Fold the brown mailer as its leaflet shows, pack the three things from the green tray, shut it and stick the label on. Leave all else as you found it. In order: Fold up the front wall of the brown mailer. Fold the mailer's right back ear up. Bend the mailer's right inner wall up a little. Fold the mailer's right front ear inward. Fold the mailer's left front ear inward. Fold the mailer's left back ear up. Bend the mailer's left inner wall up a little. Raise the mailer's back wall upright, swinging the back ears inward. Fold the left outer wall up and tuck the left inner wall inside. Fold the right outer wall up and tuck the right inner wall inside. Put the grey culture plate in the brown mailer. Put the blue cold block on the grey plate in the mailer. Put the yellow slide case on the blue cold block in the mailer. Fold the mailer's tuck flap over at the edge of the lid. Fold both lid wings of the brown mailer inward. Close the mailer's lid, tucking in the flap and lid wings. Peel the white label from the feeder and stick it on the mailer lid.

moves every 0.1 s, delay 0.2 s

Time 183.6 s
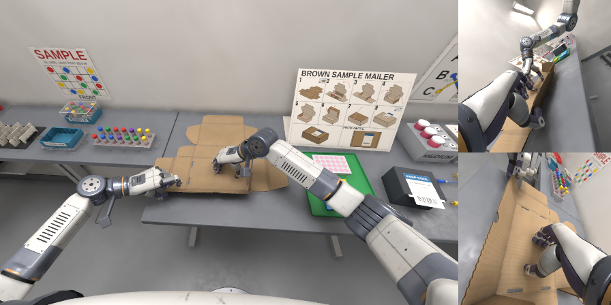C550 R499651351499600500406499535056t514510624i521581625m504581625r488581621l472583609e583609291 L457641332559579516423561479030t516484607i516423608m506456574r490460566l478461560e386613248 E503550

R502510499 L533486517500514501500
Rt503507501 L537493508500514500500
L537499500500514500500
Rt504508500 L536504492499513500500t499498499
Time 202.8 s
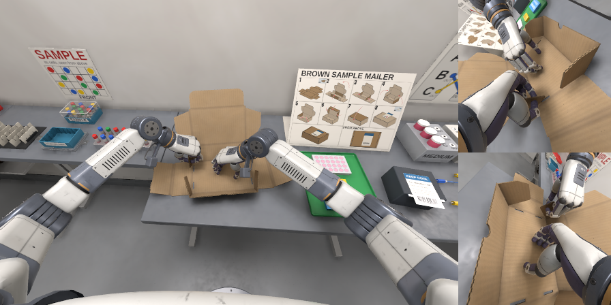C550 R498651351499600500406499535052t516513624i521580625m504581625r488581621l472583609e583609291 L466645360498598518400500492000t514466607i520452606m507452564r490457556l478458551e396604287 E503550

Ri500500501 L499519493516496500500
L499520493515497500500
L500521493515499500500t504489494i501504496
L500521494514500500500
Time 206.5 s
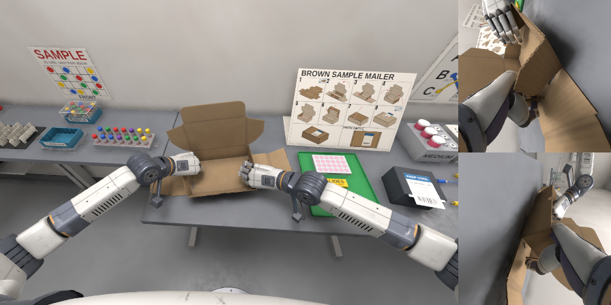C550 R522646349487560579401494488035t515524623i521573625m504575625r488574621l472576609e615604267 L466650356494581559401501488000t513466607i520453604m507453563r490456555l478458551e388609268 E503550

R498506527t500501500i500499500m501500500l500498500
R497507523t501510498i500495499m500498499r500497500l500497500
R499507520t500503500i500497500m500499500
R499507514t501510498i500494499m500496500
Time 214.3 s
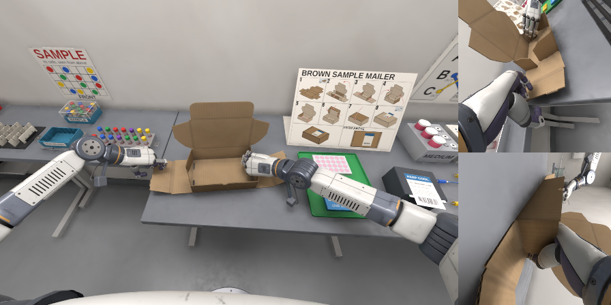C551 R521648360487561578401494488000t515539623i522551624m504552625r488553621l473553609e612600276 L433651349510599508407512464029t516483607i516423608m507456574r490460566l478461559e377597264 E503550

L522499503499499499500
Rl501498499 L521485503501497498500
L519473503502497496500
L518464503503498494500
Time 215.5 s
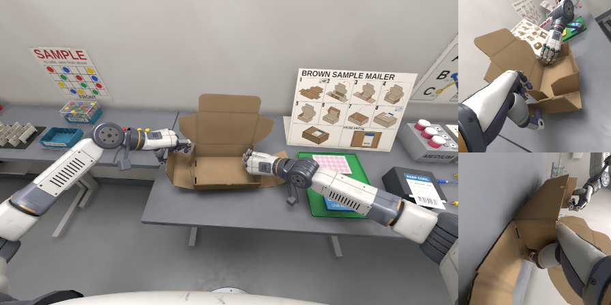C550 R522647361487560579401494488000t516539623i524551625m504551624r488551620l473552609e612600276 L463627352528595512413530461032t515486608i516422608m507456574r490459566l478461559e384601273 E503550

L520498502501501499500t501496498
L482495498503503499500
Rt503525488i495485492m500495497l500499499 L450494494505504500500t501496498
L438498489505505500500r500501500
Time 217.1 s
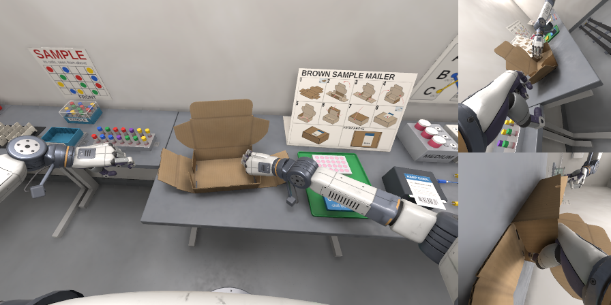C551 R521647361487561578401494488000t515540623i523552624m504552624r488552620l473552609e612600276 L416629339530592523408534483029t516483607i516422608m507456574r490460566l478461559e367587247 E503550

Ri497484493m501494498l502499500 L501500501
L501500501t500502503i500497505m499501504
Lt501509512i501488514m499499521
Lt500519517i504478516m498478543
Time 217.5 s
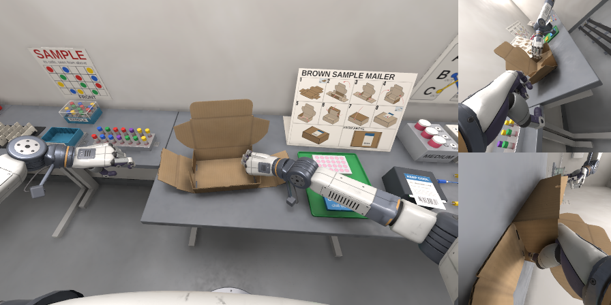C551 R521647361487561578401494488000t515540623i520552625m505552624r488552620l474553609e612600276 L417629339531592523408535484030t516484607i516421609m506456575r490460566l478461559e368587247 E503550

Lt497525512i506476510m500445545
Lt499519505i505488504m501446530
Lt500511500i504498501m502459510
Lt500504499i502499500m501481500
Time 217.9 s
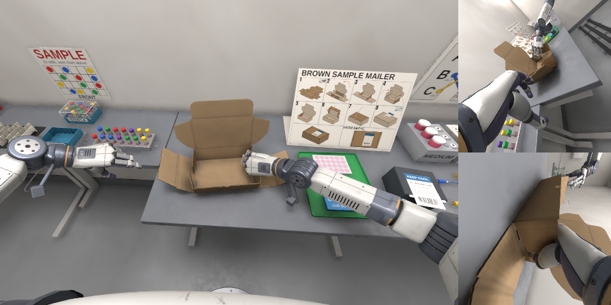C551 R521647361487561578401494488000t515540623i520552625m505552624r488552620l474552609e612600276 L417630339531592523408535484089t515508624i521395624m505413625r490460566l478461559e368587247 E503550

hold
Rt504523490i500485493m500495497r501495497 L501500501500500501500t499498500i501500500m500499499
L508497502501500502500t500498501e498494502
L516493504502500503500t500496501i500505501m500504500
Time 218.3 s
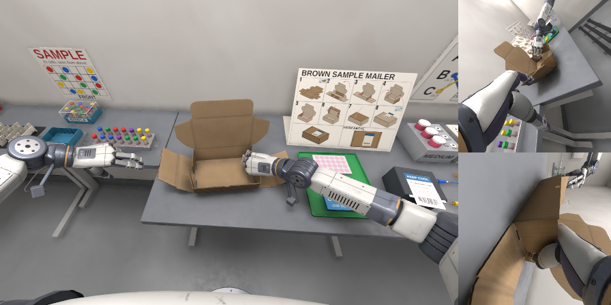C551 R521647361487561578401494488000t515540623i521552625m505552624r488552620l474552609e612600276 L417630339530592523407534484096t515511623i523395624m506395625r490460566l478461559e368587247 E503550

L520491506502500504500t500495502i500502501m500501501
L521491506502500504500t500489502i500503501m500503501r500499499
L521491506502500504500t500496501m500502500r500499500
L521491506502500504500t500490501i500506501m500506500r500499498l501500499
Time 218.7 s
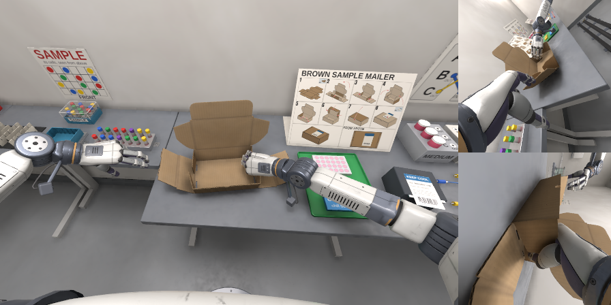C551 R521648361487561578401494488000t516539623i524552625m505552624r489551620l474552609e612600276 L423627340526593525406530485093t515505625i524398625m506398626r490460566l478461559e367586250 E503550

L521491506502500504500t500500499i500502500m500503500r500500501l500500501
Ri496484493m499496499r500496498 L521491506503500504500t500500499i500507499m500505500
L521491505503500504500t500501499i500501499m500504500l500500501
L521491505503500504500t500498499i500507499m500504499
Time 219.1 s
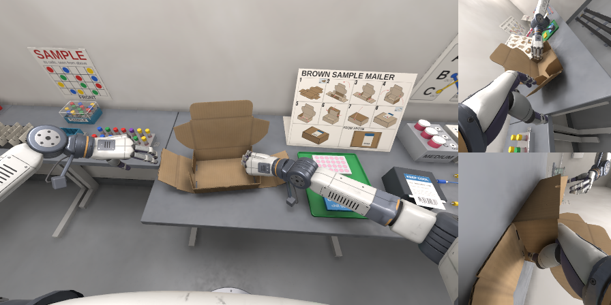C551 R521648361487561578401494488000t516539623i523552625m505552624r489551620l474552609e612600276 L431623343520594528404525485082t515500625i524403626m506403626r490460566l478461560e368586254 E503550

L521492506502500504500t500496500i500503500m500505500
Rt504523490i500485492m501495497l500499499 L521494506502500504500t500496500i500504500m500505500r500500499
L521496506502500504500t500495500i500504500m500505500
L521497506502500504500i500504500m500505500
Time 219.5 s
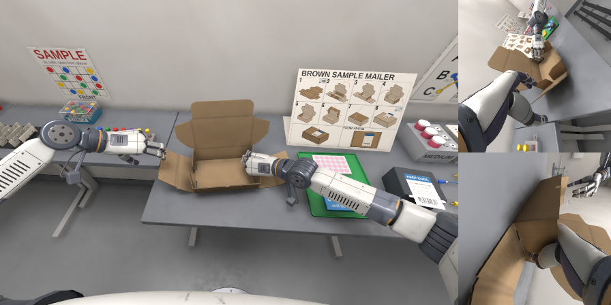C551 R521648361487561578401494488000t515540623i519552625m504552625r488551620l474552609e612600276 L439620345515594531403520486073t515497624i524409626m506409625r490460567l479461560e370587259 E503550

Ri502486494m500496498r500495497 L521499506502500504500t500496500i500504500m500505500
L521501505503500504500t500496500i500505500m500505500
L521504505503500504500t500496500m500505500
L521505505503500504500t500496500i500504500m500505500
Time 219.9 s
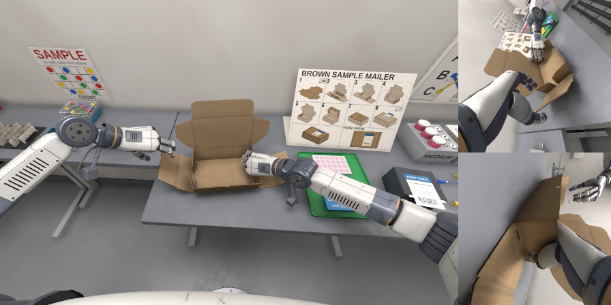C551 R521648361487561578401494488000t514540623i519552625m504552624r488551619l473552608e612600276 L447620347509593534402515487063t515492624i524414626m506415625r490460566l479461560e373591264 E503550

L521507506502500504500t500496500i500505500m500505500
L521508506502500504500t500496500i500505500m500505500
Rt504522490l499500500 L521509505502500504500t500496500i500505500m500505500
L521510505502500504500t500496500i500505500m500505500
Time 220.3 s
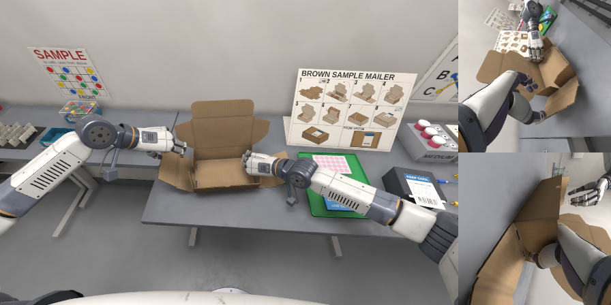C551 R521648361487561578401494488000t515540623i519552625m504552624r487551619l473552608e612600276 L455622349504593538401510487052t515488624i524420626m506421625r490460566l479461560e378595270 E503550

L521510505503500504500t500496500i500505500m500505500
L520511505502500504500t500496500i500505500m500505500
L517513505502501504500t500496500i500505500m500504500
L514517505502501504500t500491500i500505500m500505500
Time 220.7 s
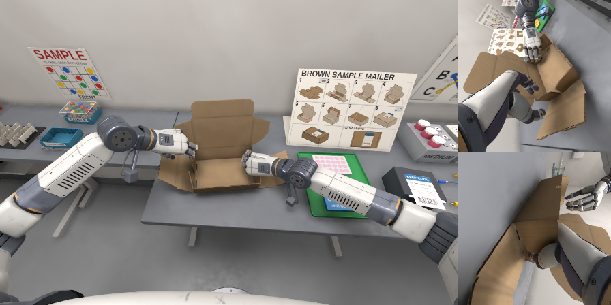C551 R521648361487561578401494488000t515540623i519552625m504552624r487551619l472552608e612600276 L463626351499591541401505487042t515483624i524426626m506427625r490460566l479461560e384600275 E503550

L510525505t500496500i500505500m500504500
L507532505t500496500i500506500m500505500
L504538505t500496500m500504500
L502536504
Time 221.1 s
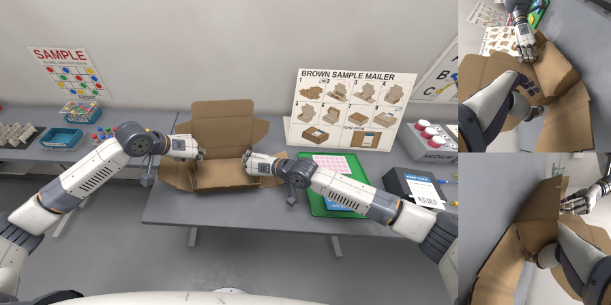C551 R521648361487561578401494488000t515540623i519552625m504552624r487551619l472552608e612600276 L467635353496591542401501488030t515477624i524432626m506432625r490460566l479461560e388604276 E503550

L501524502t500495500
L500510501t500494499i500504499m500503499l500500499
Lt500490497i500506498m500505498r500500497l501500497
Lt500497499i500502499m500502499r500501500l501500500
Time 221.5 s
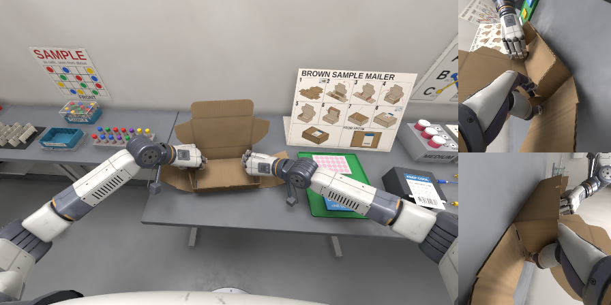C551 R521648361487561578401494488000t515540623i519552625m504552624r487551619l472552608e612600276 L468645354496591542401501488022t515472624i524436625m506435625r490460566l479461560e390607274 E503550

Lt501490498i499504499m500504499r500500499l500500499
Lt499501502i500501502m500502502r500500502l500500502
Li500501501
Rt503522491r502494497l499500500 Lt499501502i501502501m500503501
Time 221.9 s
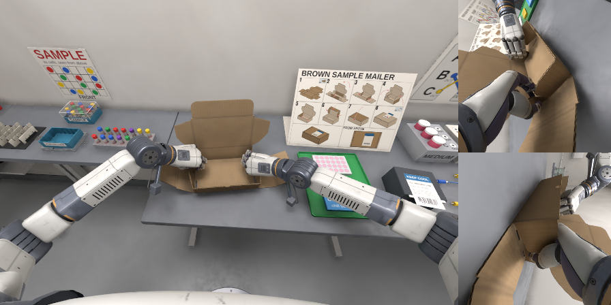C551 R521648361487561578401494488000t515540623i519552625m504552624r487551619l472552608e612600276 L468645354496591542401502488008t516463623i523440624m506440624r490460565l479461558e390607274 E503550

Lt500496500i500505500m500505500
Rl501500500 Lt500494500i500505500m500506500
Lt500494500i500506500m500505500
Lt500495500i500506500m500505500
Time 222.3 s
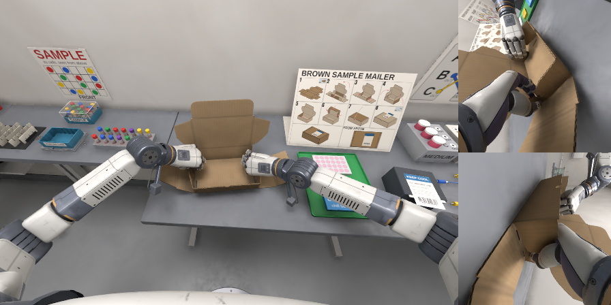C551 R521648361487561578401494488000t515540623i519552625m504552624r489551619l472553608e612600276 L468644354496591542401502488004t515463624i524444626m506444626r490460566l479461560e390607275 E503550

Lt501491497i499504498m500505497r500500499l500500499
Lt502480491i498508496m499510494r500500497l500500497
Lt504470484i497512493m499514490l501500497
L500502501r500500497
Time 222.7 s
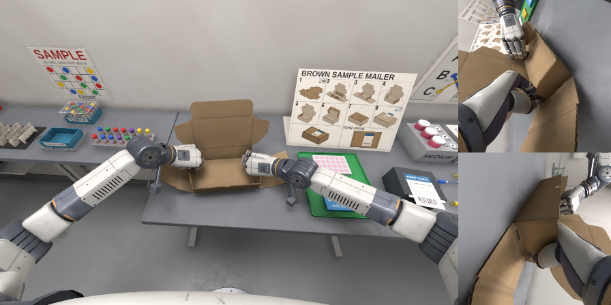C551 R521648361487561578401494488000t515540623i519552625m504552624r489551619l473553609e612600276 L468644354496591542401502488000t515460624i523448625m506446626r490460565l479461559e390607275 E503550

L500506500t504472486i496514494m499516491r500500497l501499497
L500510500i496513494m499516492
L500508500r500500497
Lr500500497l500500498
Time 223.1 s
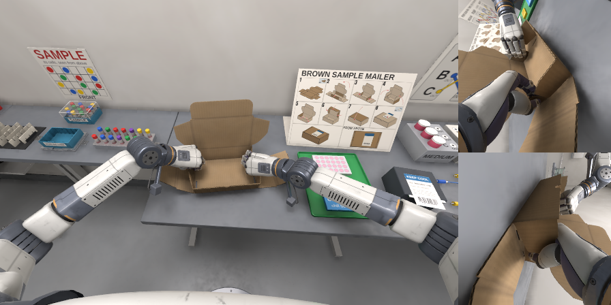C551 R521648361487562578401494488000t515540623i519552625m504552624r489551619l473553609e612600276 L468646354497590542401502488000t515459624i522448625m508447625r490460561l479460555e390608274 E503550

hold
Lr500499497l500500498
hold
L499508501
Rr500495496l499500500 L498511501t504472486r499499499l500499499
Rt501511496i500492497m500498499r500497498 L497513502499499501500
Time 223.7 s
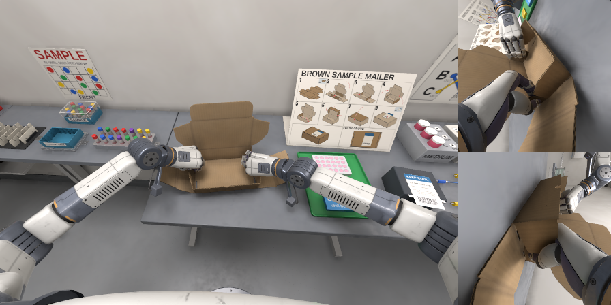C550 R521648361487562577401494488000t515540623i519552625m504552624r489551619l473553609e612600276 L468646354497590543401502488000t515459624i524448625m508447625r490459557l479460552e390608274 E503550

Rt499500500i499500500m500499500r500500501l501500500
Rt500498500i500502500m500502500r500502501l501502500 Lm497514493r500499499l500499499
Rt500496500i500504500m500504500r500504500l500504500
Rt500490500i500511501m500511500r500511501l500509500
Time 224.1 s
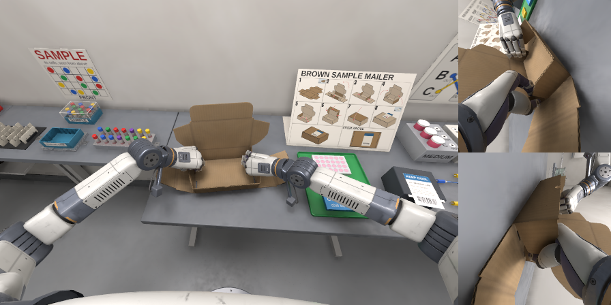C550 R521648361487562577401494488000t515538624i519553625m504552625r489552620l473553609e611600277 L468647355496590543401502487000t515459623i524448625m508447625r490458557l478459552e390608274 E503550

Rt500488500i501512500m500512500l500508500
Rt500489500r499509502l500508501
Rt500492500i502504500m500504501r499505501l499508501
Ri501501500
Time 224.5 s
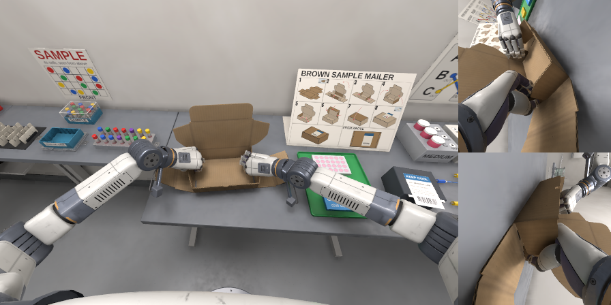C550 R521648361487561578401494488021t515528624i519563625m504563625r489562621l473561609e611600277 L468647355496590543401502488000t512459623i523448625m501447625r490458556l478458551e390608274 E503550

hold
R499504504501502499500t501500500
R500505508501505496500t500503501
R501507511501507494500t500504500
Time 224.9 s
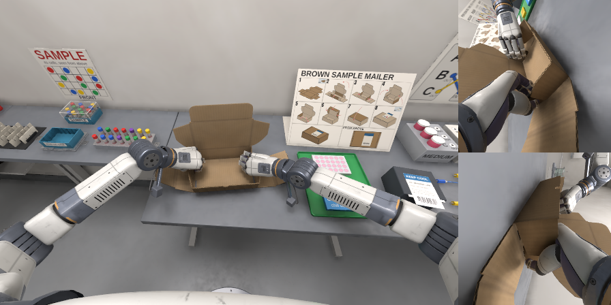C550 R521648361487561578401494488029t515522624i521565625m504566626r488566622l472568610e611601276 L468647355496590543401502488000t512459623i523448625m501447625r490458556l478458551e390608274 E503550

R503507512501508493500t500504500
R503507511501507495500
hold
R500504503501502499500
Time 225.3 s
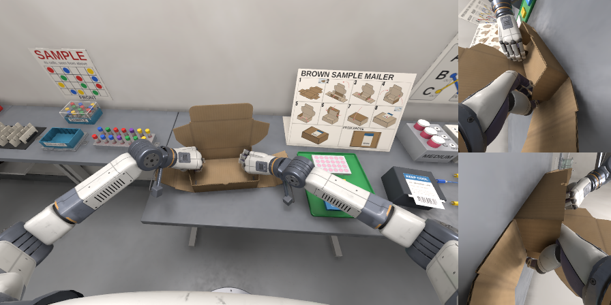C550 R523649364499562579400502497025t515526624i521565625m504566626r488566622l472568610e606608274 L468647355496590543401502488000t512459623i523448625m501447625r490458556l478458551e390608274 E503550

hold
Rt500504500i500496500m500494499r500495500l500494500
hold
Rt500504500i500495500m500494500r500495500l501494500
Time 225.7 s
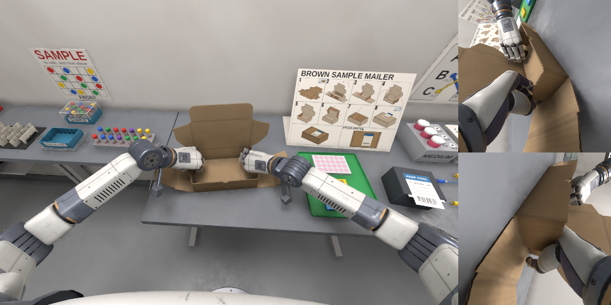C550 R523650365502562579400503500024t515526624i521565625m504565626r488566622l472568610e605609274 L468647355496590543401502488000t512459623i523448625m501447625r490458556l478458551e390608274 E503550

Rt500504500i500495500m501500500r500495500l501494500
Rt500504500i500497500r500495500l500494500
R499503502i500501500r500495500l500494500
Rt500499500i500498499m500499500r500499499
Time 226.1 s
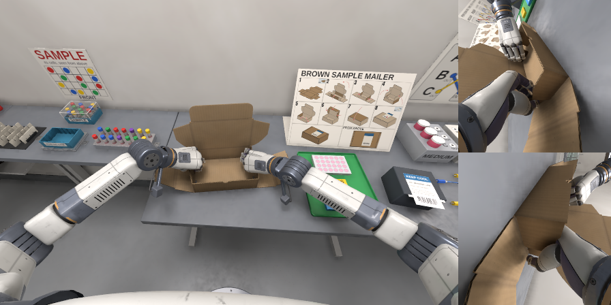C550 R523650365502562579400503500015t515531624i521561626m504561625r488560622l473560610e605609274 L468647355496590543401502488000t512459623i523448625m501447625r490458556l478458551e390608274 E503550

Rt501509497i500492498m500496499r500497499l501499499
Rt502521492i500486496m500493498r500496498l500500499
Rt503528488i499483494m500492497l500499499
Rt502519491r501495498
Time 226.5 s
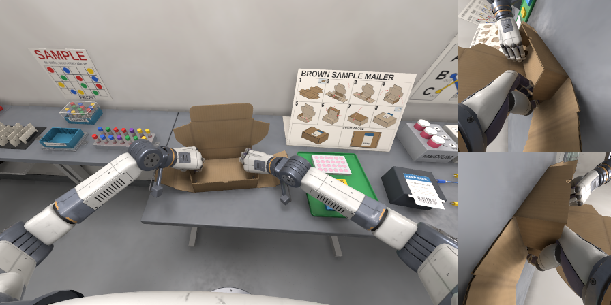C550 R523650365502562579400503500008t516536623i521558625m504559625r487558622l473557609e605609274 L468647355496590543401502488000t512459623i523448625m501447625r490458556l478458551e391608274 E503550

Rt502517492i499484493m500493497r501495498
Rt502517492i499483493
Rt502518492m500493497l501499500
Ri499483493
Lt505478491i497510496m504511495r500499500
R501504502 L496507503t502492498i499503499m502504499r500499500
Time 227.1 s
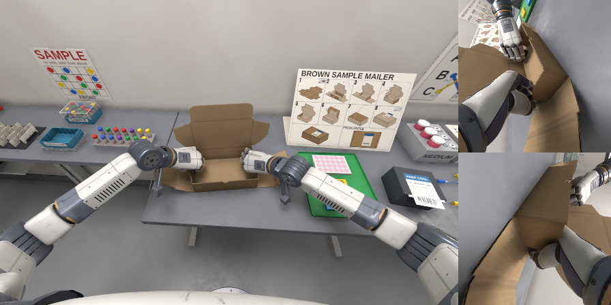C550 R523650365502562579400503500000t516543621i519556625m504556624r488556621l473556609e605609274 L468647355496590543401502488000t512459623i523448625m501447625r490458556l478458551e391608274 E503550

Rt502519491i497483492m501492497l499499500 L496504504499501500500t500501500i500499500m499499500r500501500
L496502504t500504500i501497500m497498500r500501500
L496500505t500500499i500501499m498501499
Lt500501500i500499500m499500500
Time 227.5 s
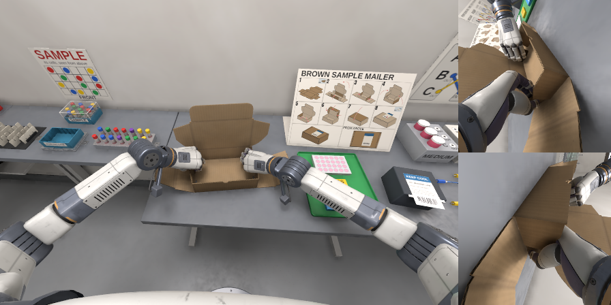C550 R522650365502562579400503500000t516543621i520555625m504556624r488556621l473555609e605609274 L468647355497590543401502489000t512460624i523446625m502444626r490458556l478458551e390608274 E503550

Ri503483493m500493497l501499500 Lt501508500i500491500m500492499r500501502l500501502
R502505501 L500500501t502512501i500489501m502488500r500501503l500501503
Lt503510501m505489499r500501507l501503504
Lt502505500i500495500m505496500r500501506l501501505
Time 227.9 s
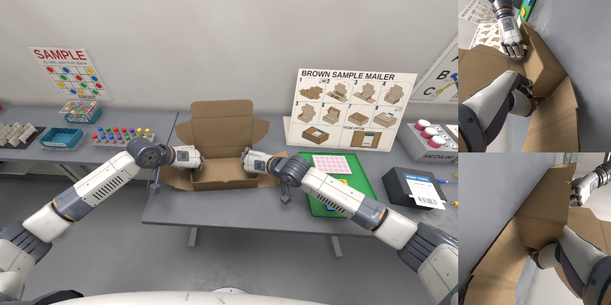C551 R523650365502562579400503500000t515543621i518555625m504555624r488555621l472555609e605609274 L467647355497591542401502488009t512465623i524442625m500440625r490459557l478459552e390607274 E503550

L500498500t501504500i500496500m504499500
L501484499t501504500r500500503l500500503
L500467498t501505500i500495500m501497500r500500502
L498458498t500503500i500497500r500500502l500500502
